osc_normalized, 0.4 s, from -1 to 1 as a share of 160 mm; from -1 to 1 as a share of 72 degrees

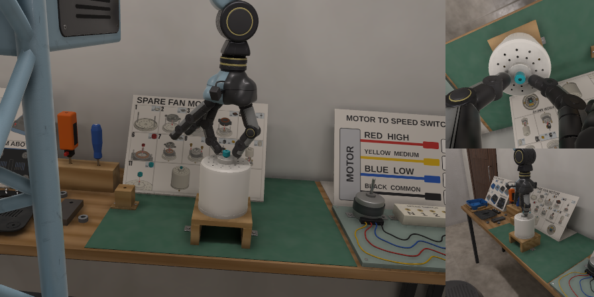R 564 -233 1007, -1 0 -100, 35 94 0, 27, tips 0 -26 176, 30 125 157, 0 24 178, -30 123 159. Base. Camera -286 -278 1285, 95 6 -32, 9 -99 6

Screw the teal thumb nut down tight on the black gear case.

[-0.001, 0.006, 0.003, 0.003, -0.002, 0.001, 0.65, 0.000, 0.000, 0.000, 0.000, 0.000, 0.000, 0.000, 0.000, 0.000, 0.000, 0.000, 0.000, 0.000, 0.000, 0.000]
